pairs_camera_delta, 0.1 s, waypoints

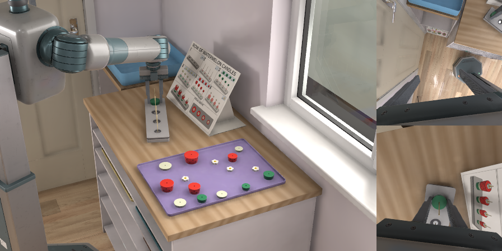R -156 -119 2593, 1 86 51, 100 -6 8, 46. L -736 -513 2504, 1 87 50, 73 33 -60, 128. Base. Camera 1238, -1 -86 -50

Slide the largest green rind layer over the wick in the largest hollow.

R: position x=+0 y=+0 z=+0 rotation rx=-0.3 ry=+0.5 rz=+0.3 grip=+13 | L: position x=+0 y=+0 z=+0 rotation rx=+0.1 ry=+0.0 rz=+0.0 | base forward=+0 left=+1 turn_left=+0.1
